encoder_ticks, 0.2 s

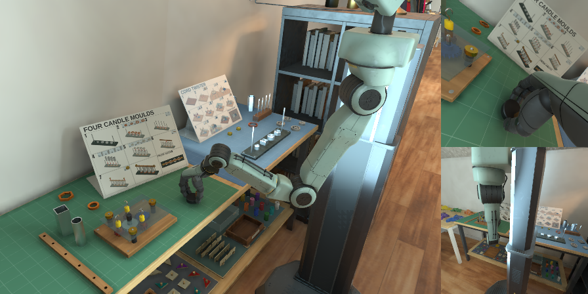R joints 52 15 108 -26 -94 38, 356 -480 29, 0 0 -100, -15 -99 0, 45, tips 20 23 149, 31 87 150, 8 87 150, -13 49 72. Torso joints 630. Base. Camera 1155 209 821, -72 -51 -47, -59 81 3
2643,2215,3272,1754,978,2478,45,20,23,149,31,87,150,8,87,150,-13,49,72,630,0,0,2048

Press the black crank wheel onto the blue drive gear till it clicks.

2634,2245,3275,1748,944,2470,30,23,62,137,29,67,145,7,69,143,-13,50,70,630,0,0,2048
